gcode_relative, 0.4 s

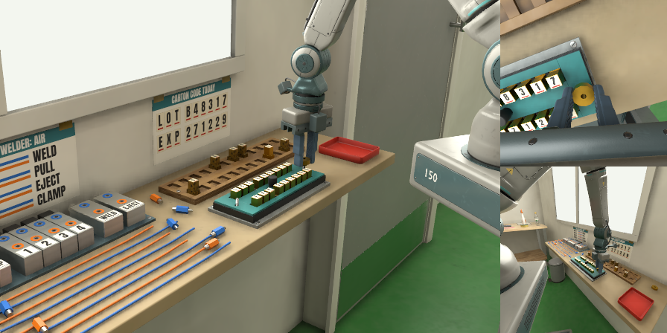R 242 -396 813, 0 0 -100, -97 -23 0, 25. Base. Camera 930 763 1329, -40 -84 -37, -91 42 3

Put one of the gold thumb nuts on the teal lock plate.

G91 G1 X-0.1 Y0.0 Z-4.8 A0.0 B0.0 C0.0 S0.0
